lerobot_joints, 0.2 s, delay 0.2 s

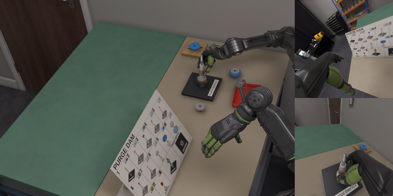R joints 124 107 -114 120 46 -79 104, 393 -561 124, 49 9 -87, 17 -99 -1, 25, tips 15 19 125, 15 75 125, 6 44 74, -10 40 66, -22 39 60. L joints 114 21 -70 81 -105 103 -124, 525 75 364, 0 0 -100, -100 0 0, 96, tips 15 12 123, 21 -106 124, 4 -106 125, -13 -107 122, -28 -104 102. Torso joints 398. Base. Camera 838 887 1459, -8 -71 -70, -97 21 -10
{"right_j1.pos": 124.4, "right_j2.pos": 106.9, "right_j3.pos": -114.4, "right_j4.pos": 119.7, "right_j5.pos": 46.2, "right_j6.pos": -79.0, "right_j7.pos": 104.3, "right_grip.pos": 26, "right_thumb_x.pos": 15.4, "right_thumb_y.pos": 18.7, "right_thumb_z.pos": 124.7, "right_index_x.pos": 15.4, "right_index_y.pos": 74.5, "right_index_z.pos": 125.2, "right_middle_x.pos": 6.4, "right_middle_y.pos": 43.6, "right_middle_z.pos": 74.1, "right_ring_x.pos": -9.7, "right_ring_y.pos": 40.4, "right_ring_z.pos": 66.0, "right_little_x.pos": -21.6, "right_little_y.pos": 39.4, "right_little_z.pos": 60.0, "left_j1.pos": 114.1, "left_j2.pos": 21.5, "left_j3.pos": -70.0, "left_j4.pos": 80.9, "left_j5.pos": -104.6, "left_j6.pos": 102.7, "left_j7.pos": -124.3, "left_grip.pos": 100, "left_thumb_x.pos": 15.0, "left_thumb_y.pos": 12.0, "left_thumb_z.pos": 123.1, "left_index_x.pos": 21.1, "left_index_y.pos": -105.6, "left_index_z.pos": 124.2, "left_middle_x.pos": 3.9, "left_middle_y.pos": -106.2, "left_middle_z.pos": 125.3, "left_ring_x.pos": -12.6, "left_ring_y.pos": -106.9, "left_ring_z.pos": 121.5, "left_little_x.pos": -28.2, "left_little_y.pos": -104.4, "left_little_z.pos": 102.2, "t1.pos": 398.0, "forward.pos": 0.0, "left.pos": 0.0, "turn_left.pos": 0.0}

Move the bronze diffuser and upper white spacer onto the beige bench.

{"right_j1.pos": 124.4, "right_j2.pos": 107.0, "right_j3.pos": -114.4, "right_j4.pos": 120.0, "right_j5.pos": 45.8, "right_j6.pos": -79.0, "right_j7.pos": 105.1, "right_grip.pos": 18, "right_thumb_x.pos": 15.4, "right_thumb_y.pos": 24.7, "right_thumb_z.pos": 124.7, "right_index_x.pos": 15.4, "right_index_y.pos": 70.5, "right_index_z.pos": 125.2, "right_middle_x.pos": 6.4, "right_middle_y.pos": 43.6, "right_middle_z.pos": 74.2, "right_ring_x.pos": -9.7, "right_ring_y.pos": 40.4, "right_ring_z.pos": 65.4, "right_little_x.pos": -21.5, "right_little_y.pos": 39.4, "right_little_z.pos": 60.1, "left_j1.pos": 114.1, "left_j2.pos": 21.5, "left_j3.pos": -70.0, "left_j4.pos": 80.8, "left_j5.pos": -104.6, "left_j6.pos": 102.7, "left_j7.pos": -124.4, "left_grip.pos": 100, "left_thumb_x.pos": 15.0, "left_thumb_y.pos": 12.0, "left_thumb_z.pos": 123.1, "left_index_x.pos": 21.1, "left_index_y.pos": -105.6, "left_index_z.pos": 124.2, "left_middle_x.pos": 3.9, "left_middle_y.pos": -106.2, "left_middle_z.pos": 125.3, "left_ring_x.pos": -12.6, "left_ring_y.pos": -106.9, "left_ring_z.pos": 121.5, "left_little_x.pos": -28.2, "left_little_y.pos": -104.4, "left_little_z.pos": 102.2, "t1.pos": 397.9, "forward.pos": 0.0, "left.pos": -0.2, "turn_left.pos": 0.0}
